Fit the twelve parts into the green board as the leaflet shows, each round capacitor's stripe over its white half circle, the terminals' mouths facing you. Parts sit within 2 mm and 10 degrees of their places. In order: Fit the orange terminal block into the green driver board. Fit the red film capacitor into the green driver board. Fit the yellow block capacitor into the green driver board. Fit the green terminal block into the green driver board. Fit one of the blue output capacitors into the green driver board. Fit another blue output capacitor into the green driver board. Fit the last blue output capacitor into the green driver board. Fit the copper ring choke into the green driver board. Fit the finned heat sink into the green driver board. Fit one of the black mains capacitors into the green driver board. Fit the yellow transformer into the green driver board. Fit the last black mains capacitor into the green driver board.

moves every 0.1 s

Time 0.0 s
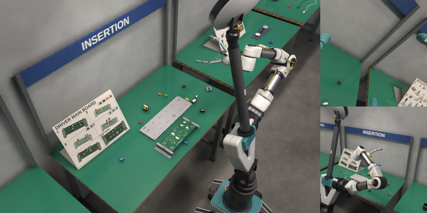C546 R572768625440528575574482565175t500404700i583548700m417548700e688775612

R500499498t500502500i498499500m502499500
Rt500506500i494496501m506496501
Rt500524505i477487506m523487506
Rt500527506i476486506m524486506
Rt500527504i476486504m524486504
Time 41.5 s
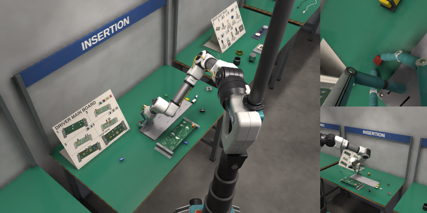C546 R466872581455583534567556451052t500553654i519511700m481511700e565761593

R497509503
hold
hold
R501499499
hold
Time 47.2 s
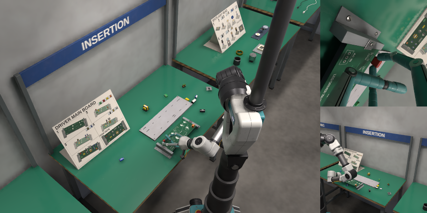C546 R508867532433556549454417531043t500553654i514506702m487506702e615796555

R499500500499501500500
R500501500498501500500
R500502500497500500500
R500503500498500500500
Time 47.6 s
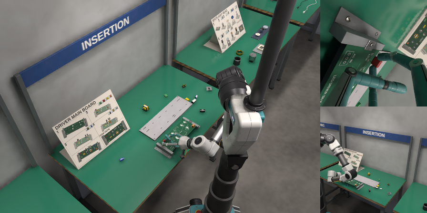C546 R508867532434557549454418533043t500553654i514506702m487506702e616795555

R500503500
R500503500
hold
hold
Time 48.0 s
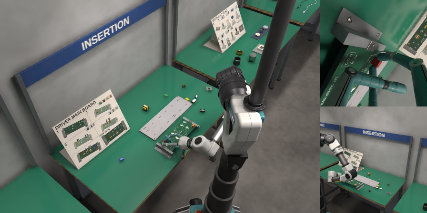C546 R508868532434557548454418534043t500553654i514506702m487506702e616795555

hold
R500501499
R500502499
R500503499
R500503499
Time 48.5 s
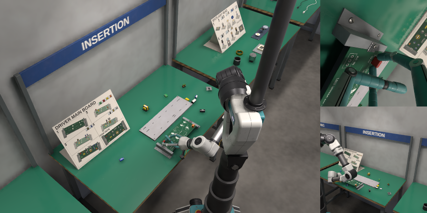C546 R508869532434557548454418534043t500553654i514506702m487506702e615795555

hold
R500501499
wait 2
Ri506503500m494503500
Ri505502499m495502499
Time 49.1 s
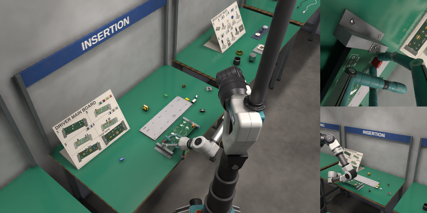C546 R508870532433557548454418534043t500553654i514507702m486507702e615796554

Ri505502499m495502499
Ri504503500m495503500
Ri502503499m497503500
Rm498502499
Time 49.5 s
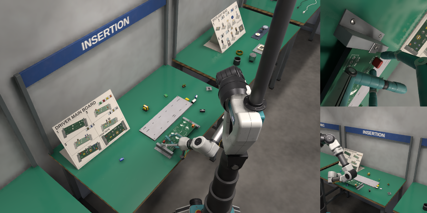C546 R508870532434557548454418534054t500553654i521511701m479511701e615796554

Rm500501499
Rm500501499
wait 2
R502491497i500500499
R506482497499500500500
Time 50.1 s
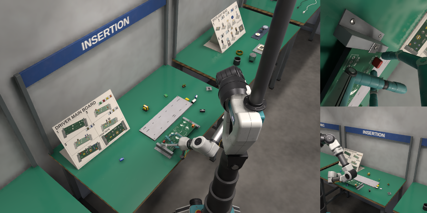C546 R508869532434557548454418534055t500553654i521512700m479512700e616796554

R511468507494503500500e511481519
R515460522488508500500e515467532
R519460544480514500500e518450547
R521467561474519500500e518433556
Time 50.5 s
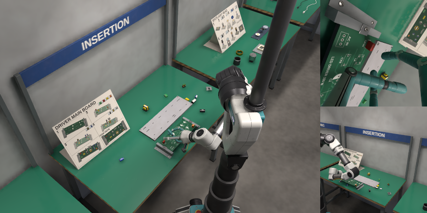C546 R512859537437562546457422546055t500553654i521512699m479512700e620787562

R522476571470523499500
R522482574469525498500
R521488572471526497500
R519491568473526497500e530444511
